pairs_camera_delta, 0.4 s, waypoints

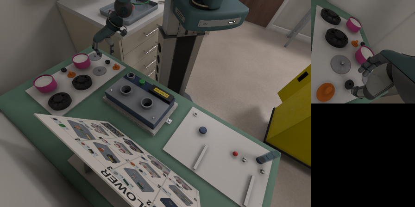R -257 -260 765, -6 57 82, -98 10 -14, 38, tips 15 20 125, 24 73 126, 7 73 125. Base. Camera 563, 6 -58 -81

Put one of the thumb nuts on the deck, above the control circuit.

position x=-4 y=+30 z=+40 rotation rx=-0.1 ry=+0.0 rz=+0.0 grip=+1 thumb thumb_x=+0 thumb_y=+0 thumb_z=+0 index index_x=+0 index_y=+0 index_z=+0 middle middle_x=+0 middle_y=+0 middle_z=+0 | base forward=+0 left=+0 turn_left=+0.0
